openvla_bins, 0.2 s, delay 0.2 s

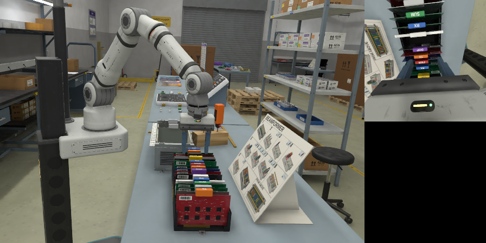R 44 94 1027, -5 97 26, -100 -3 -6, 64. Base. Camera 549, 5 -97 -26

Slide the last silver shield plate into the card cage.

134 145 96 128 128 128 149 128 128 128
